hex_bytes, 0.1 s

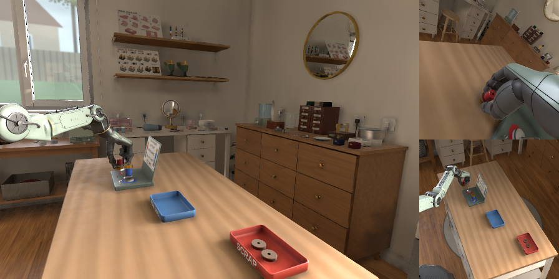R -401 319 1092, 0 100 0, 61 0 79, 26, tips 20 34 148, 32 80 150, 8 79 149, -13 50 71. Base. Camera 345, 0 18 98, 100 -2 0

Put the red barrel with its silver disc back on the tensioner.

7E57F57B3800800800E728007E2801800800800800800800800800800800800800
